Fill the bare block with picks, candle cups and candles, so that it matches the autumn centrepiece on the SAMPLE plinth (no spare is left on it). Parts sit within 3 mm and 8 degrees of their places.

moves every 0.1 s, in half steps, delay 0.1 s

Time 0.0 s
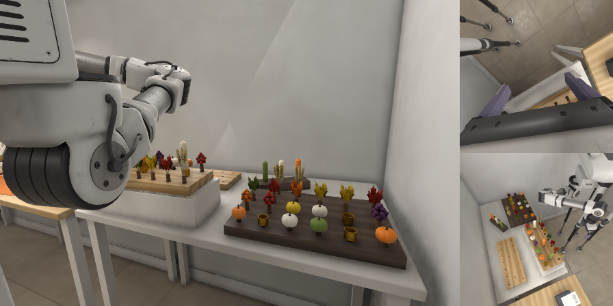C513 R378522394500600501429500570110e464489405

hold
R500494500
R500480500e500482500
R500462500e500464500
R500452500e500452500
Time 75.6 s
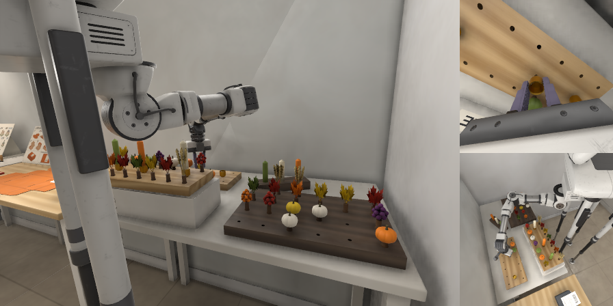C513 R462577515500600500593500537027e512502441

R500512500
R500514500
R500512500
R500512500
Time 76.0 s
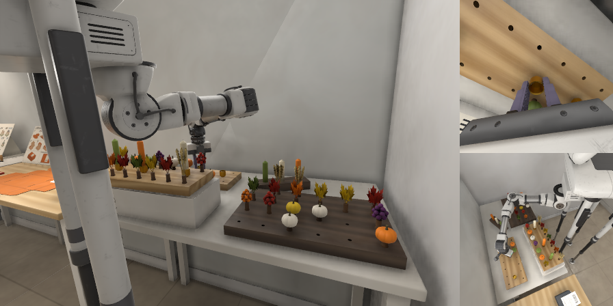C513 R462580515500600500593500537027e512503442

R500512500
R500512500
R500512500
R499508499
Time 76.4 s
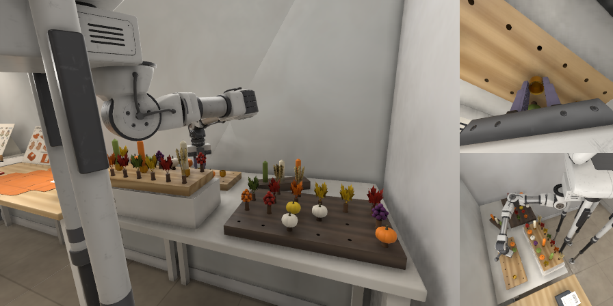C513 R462582515500600500593500537027e512504442

R499506499
hold
R500500500500500500500
hold
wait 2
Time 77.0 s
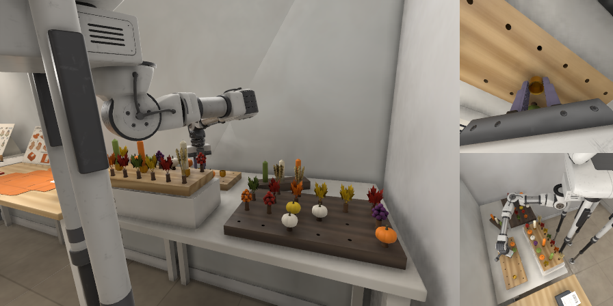C513 R462582515500600501593499537027e512504442

hold
hold
R499500499500500500527
hold
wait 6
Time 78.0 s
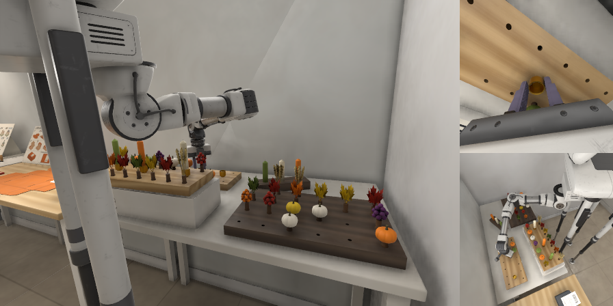C513 R462582515500600501593499537040e512504442

hold
R500488500
R501472499
R506448494
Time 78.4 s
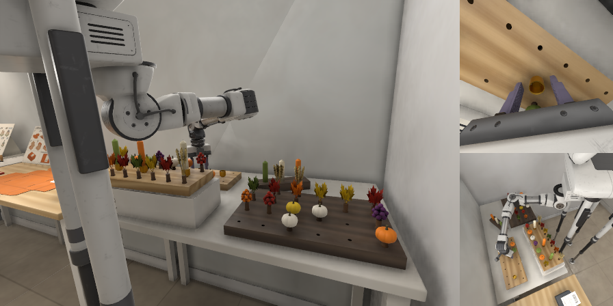C513 R462582515500600501593499537054e512504442

R511430486
R522422463
R538426439
R550442417
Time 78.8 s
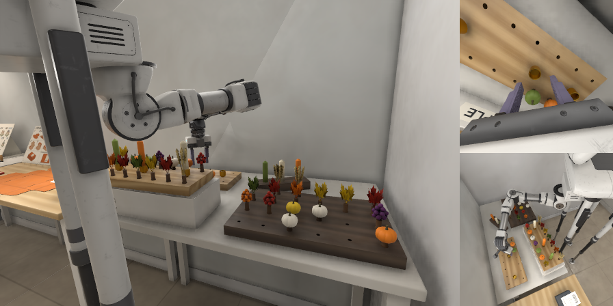C513 R464569512500600501593499537054e515497438

R557460407
R560476402
R558486400
R560492399
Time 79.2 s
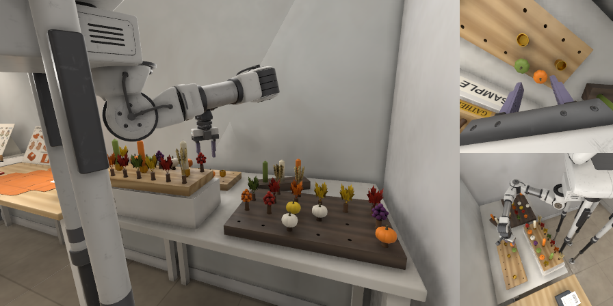C513 R475560494501600501593499537054e526490420

R560496399
R560498399
R560500399
R561500398500500500500
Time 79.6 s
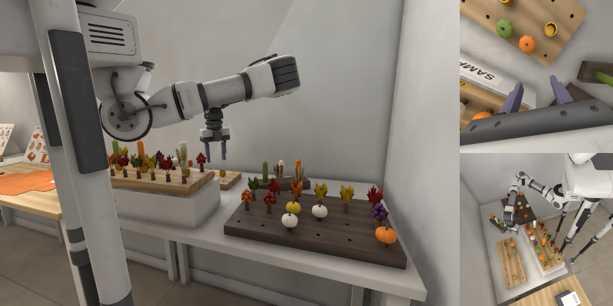C513 R487559473501600501593499537054e533487397

R563498399e506506366
R561498400e496506367
R560498399
R560500399
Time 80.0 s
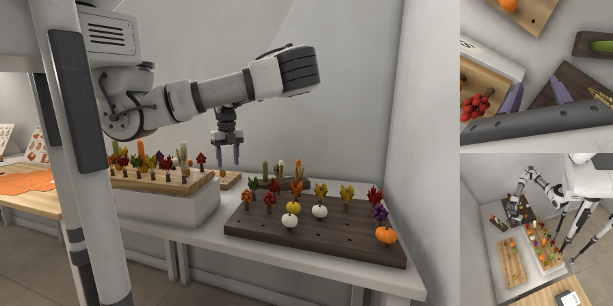C513 R498559455500600501593499537054e535488370

R560500399
R561500400
R561498400
R561498400
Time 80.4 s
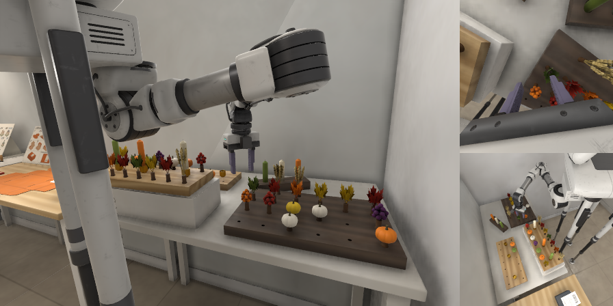C513 R511559432500600500593500537054e527488344

R560498399
R560502399
R560504399
R561508400
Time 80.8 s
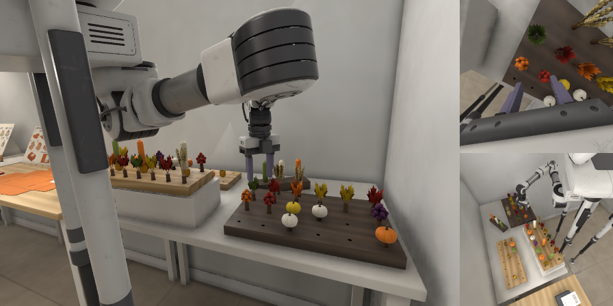C513 R522559414500600500593500537054e514488322

R560512402
R551522416e447524448
R539534435e463530464
R522538463e483522483
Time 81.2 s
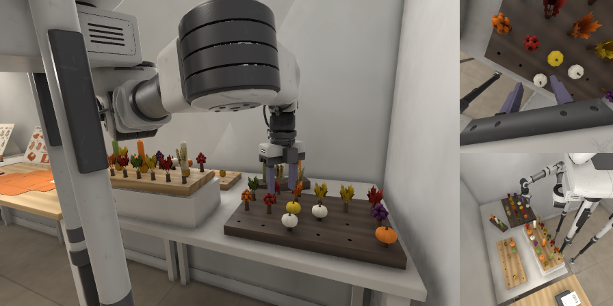C513 R535561392499600500593500537054e501491309

R510536484500500497500
R501526499
R499514501
R500506503
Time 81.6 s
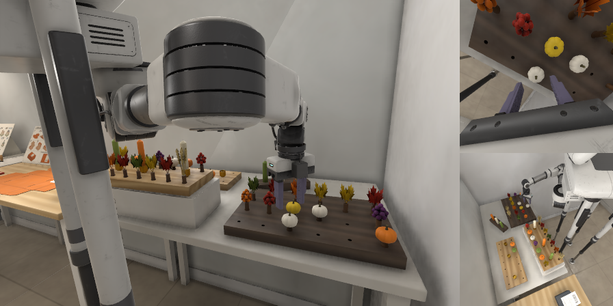C513 R538568387500600500593500537054e499495307

hold
hold
hold
R499520499
R499540499
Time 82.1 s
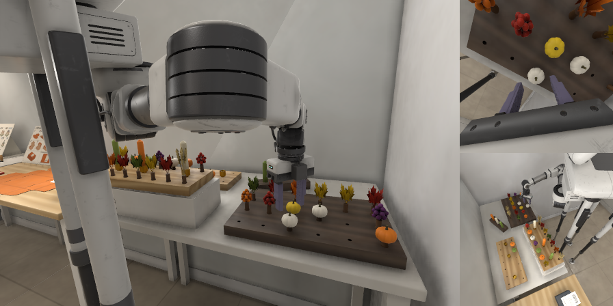C513 R538569387501600500593499537054e499496307

R500558500
R501562501
R500552500
R499536499
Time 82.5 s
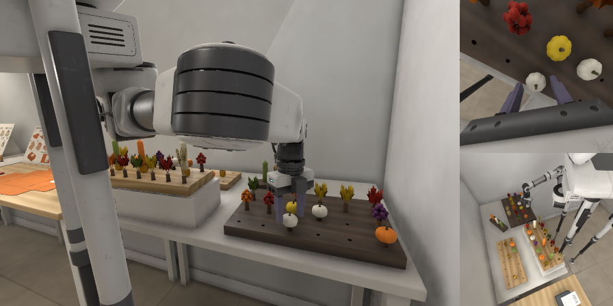C513 R538579387500600500593500537054e500501307

R500518500500500500500
hold
hold
hold
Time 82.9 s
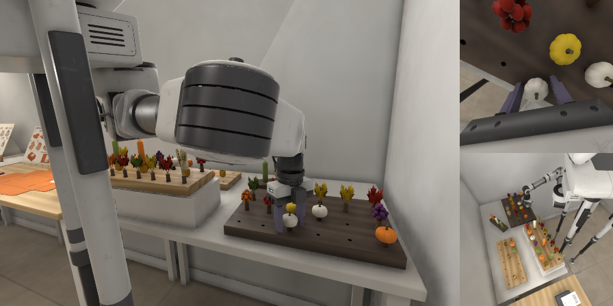C513 R538584387500600500593500537054e501503308

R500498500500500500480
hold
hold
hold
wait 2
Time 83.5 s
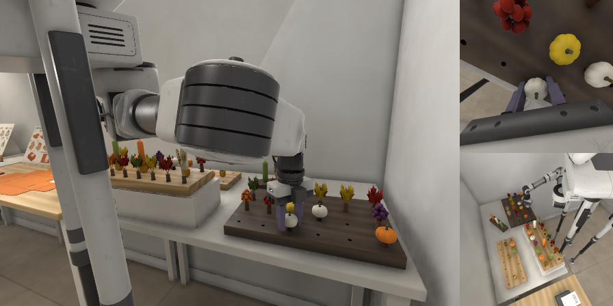C513 R538584387500600500593500537040e501503308

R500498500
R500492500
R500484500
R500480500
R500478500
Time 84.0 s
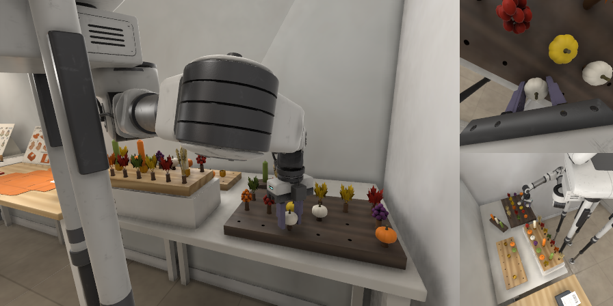C513 R538582387500600500593500537040e501502307

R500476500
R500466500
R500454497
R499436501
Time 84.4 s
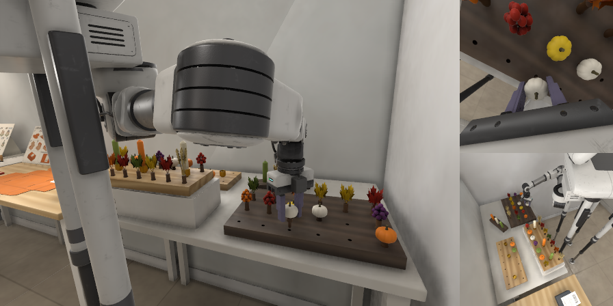C513 R538577387500600500593500537041e500499307

R496420507e493466499
R485414527
R471418553
R457434578
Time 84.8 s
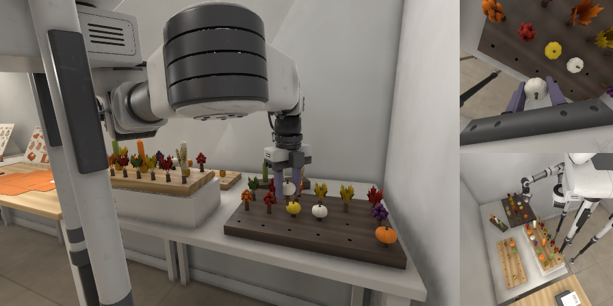C513 R536560391501600500593499537040e499492307

R449456595
R443478604
R442492605
R439500605
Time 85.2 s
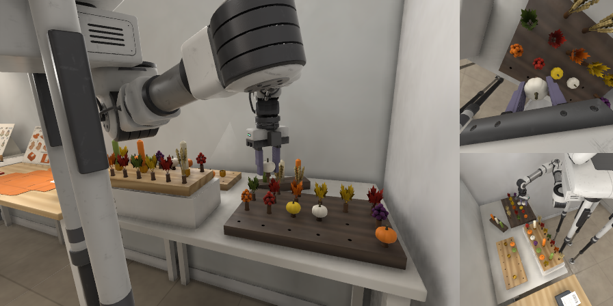C513 R525552410501600500593499537040e510485319

R439504605
R439508605501500501500
R437508604
R435508601
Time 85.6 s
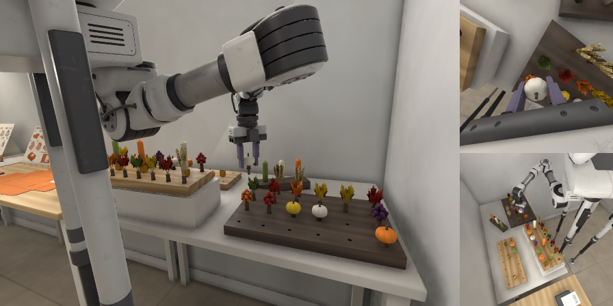C513 R513553431500600500593500537040e524482339

R432508601
R429508598500500500500
R426508596
R423508593
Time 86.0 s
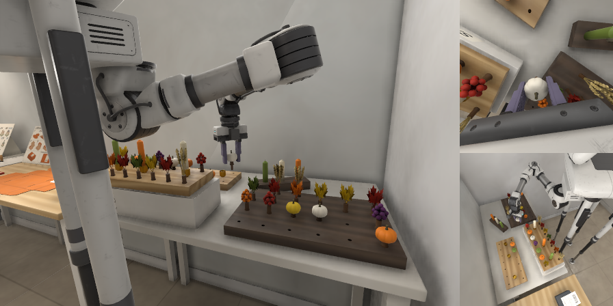C513 R499555452501600500593499537040e532481366

R420508593
R417508590
R416508586
R413508583500500503500
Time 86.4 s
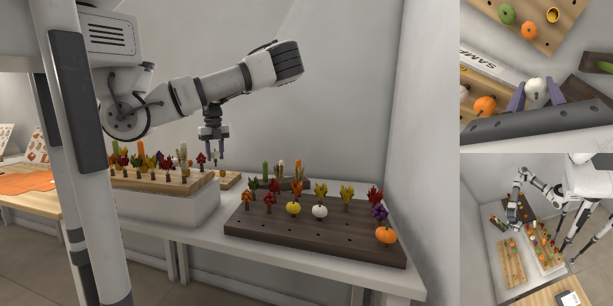C513 R483556470501600500593499537040e532481393

R412508582
R410510580500500500500
R409508579
R407510577
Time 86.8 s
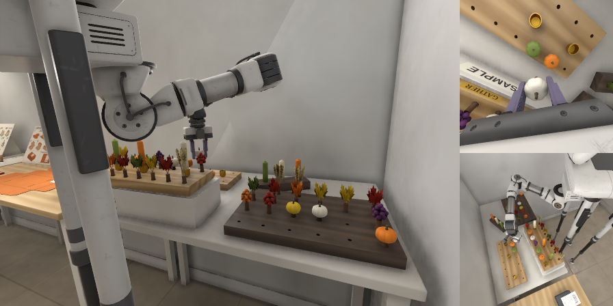C513 R465558487500600500593500537040e525483417

R407514577
R409522576
R410530574
R420540564
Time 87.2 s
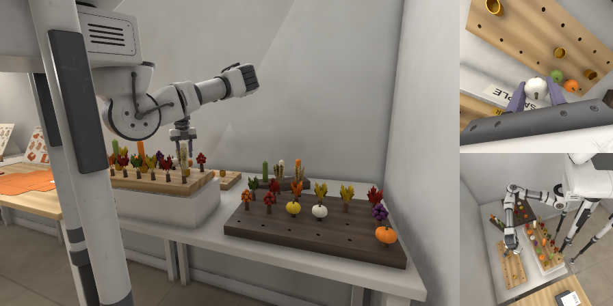C513 R446561502500600500593500537040e512486439

R441552549500500500500
R465554530
R486546511
R497530503
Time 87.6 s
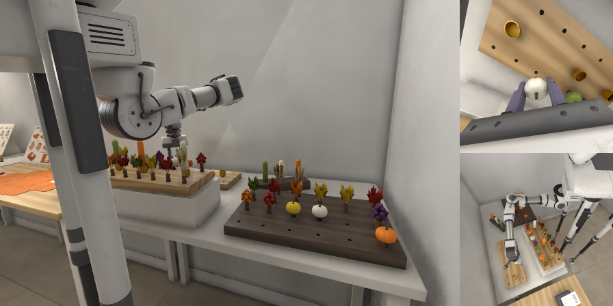C513 R436570511500600500593500537040e500493451

R500518500
R500510500
hold
hold
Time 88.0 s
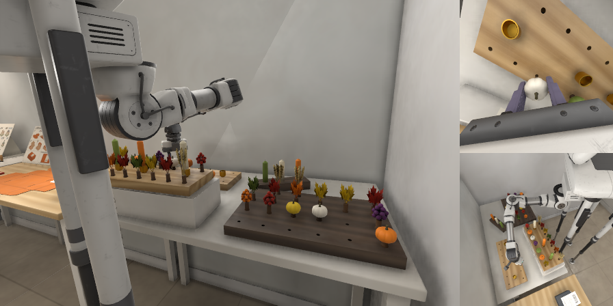C513 R435574512500600500593500537040e500495452

hold
R500502500
R500508500
R500512500
R501512501
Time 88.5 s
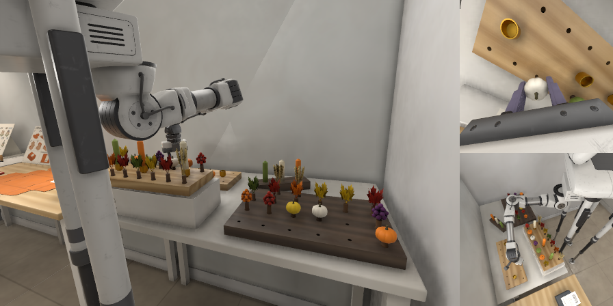C513 R435575512500600500593500537040e500496452

R501512501
R500512500
R500512500
R500512500
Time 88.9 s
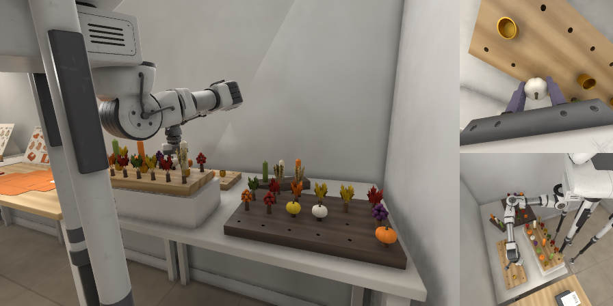C513 R435578512500600500593500537040e500497452

R500512500
R500500500
hold
hold
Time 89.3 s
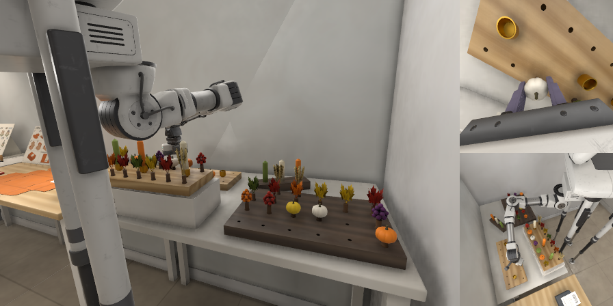C513 R435578512500600500593500537040e500497452

hold
hold
hold
R500490500
R501480499
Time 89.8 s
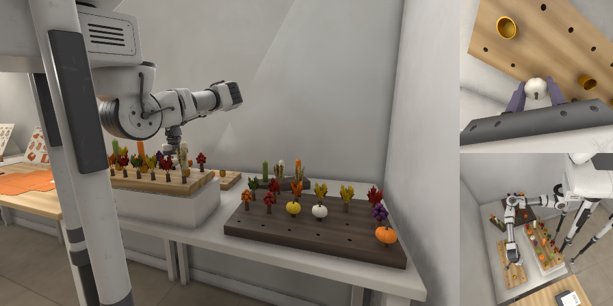C513 R435578512500600500593500537040e500497452

R501480499
R500488500
R499494501
hold
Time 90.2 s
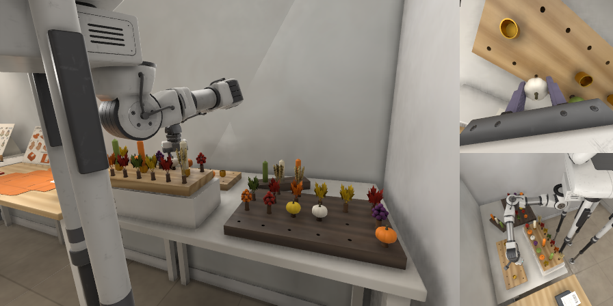C513 R435575512500600500593500537040e500496452

R500498500
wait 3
R501502499
R501506499
R500512497
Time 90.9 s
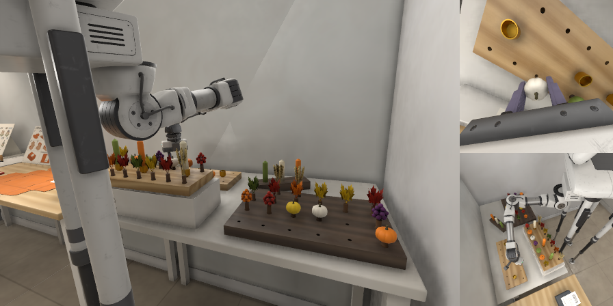C513 R435574512500600500593500537040e500495452

R500512497
R500512497
R501512499
R499514499
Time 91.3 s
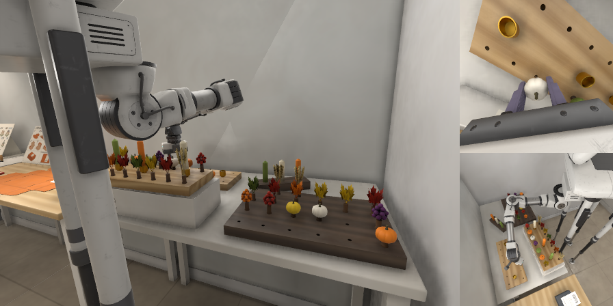C513 R436577511500600500593500537040e500496452

R500514500
R500512500
R500512500
R500512500
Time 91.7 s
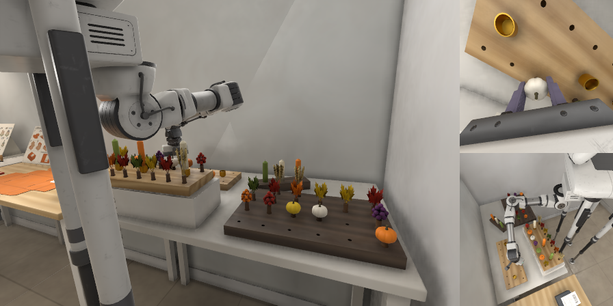C513 R436579511500600500593500537040e500498452

R500512500
R500512500
R500512500
R500512500
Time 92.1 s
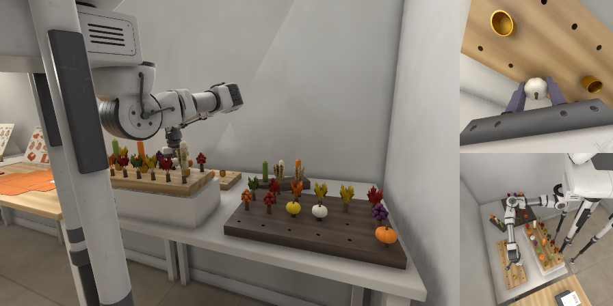C513 R436582511500600500593500537040e500499452

R500508500
hold
hold
R500504500500500500514
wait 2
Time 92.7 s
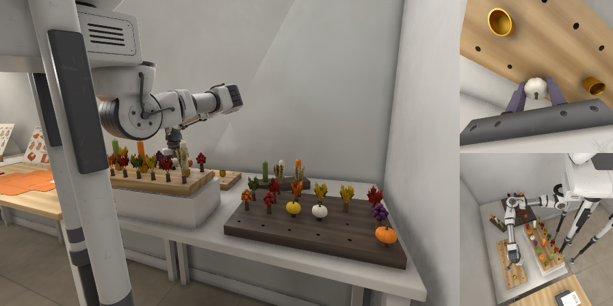C513 R436583511500600500593500537040e500500452

hold
hold
hold
R500494500
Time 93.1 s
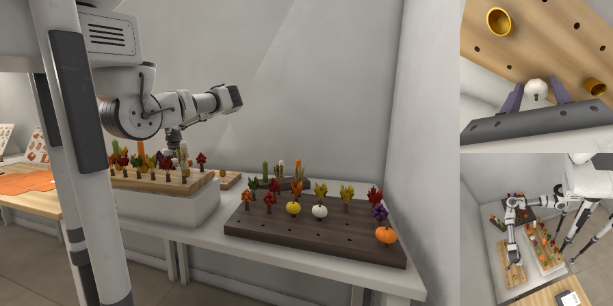C513 R436584511500600500593500537054e500500452

R500482500
R501462499
R504438496
R514420489
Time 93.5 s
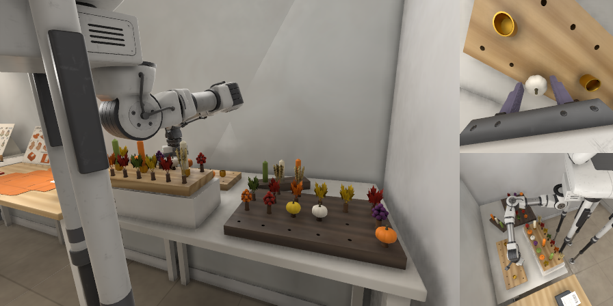C513 R436579511500600500593500537054e500498452

R532412473
R553416454
R570434437
R580456424
